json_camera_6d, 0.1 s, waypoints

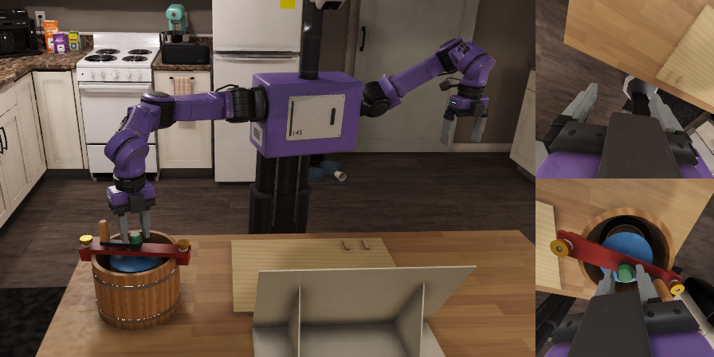R -308 129 1186, -3 91 42, -86 19 -48, 40. L 546 -113 1440, -3 91 41, -94 12 -32, 94. Base. Camera 1695, 3 -91 -41
{"right": {"position": [-0.308, 0.129, 1.186], "rotation": [0.515, 0.370, -0.773, -0.857, 0.195, -0.477], "gripper": 0.040}, "left": {"position": [0.546, -0.113, 1.440], "rotation": [0.341, 0.396, -0.853, -0.940, 0.115, -0.323], "gripper": 0.094}, "base": [0.000, 0.000, 0.000]}

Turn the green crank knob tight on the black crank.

{"right": {"position": [-0.307, 0.109, 1.177], "rotation": [0.503, 0.369, -0.782, -0.864, 0.187, -0.467], "gripper": 0.040}, "left": {"position": [0.545, -0.112, 1.440], "rotation": [0.343, 0.398, -0.851, -0.939, 0.117, -0.324], "gripper": 0.094}, "base": [0.000, 0.000, -0.001]}
